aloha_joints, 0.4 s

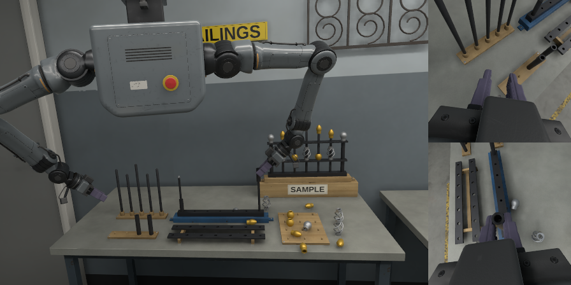R joints 28 93 -91 103 -12 33 22, 233 -406 992, 17 69 -71, 97 -24 0, 17. L joints -17 73 -42 107 -12 10 28, 276 288 937, 32 -64 -70, -89 -45 0, 29. Torso joints 638. Base. Camera -1088 -66 1468, 97 -11 -24, -12 -99 -6
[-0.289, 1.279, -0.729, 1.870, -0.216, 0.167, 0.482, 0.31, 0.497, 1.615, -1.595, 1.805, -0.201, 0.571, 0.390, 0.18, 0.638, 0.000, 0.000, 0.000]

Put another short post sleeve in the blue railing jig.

[-0.289, 1.279, -0.729, 1.870, -0.216, 0.168, 0.482, 0.31, 0.413, 1.370, -1.631, 1.522, -0.090, 0.607, 0.375, 0.01, 0.638, 0.000, 0.000, 0.000]
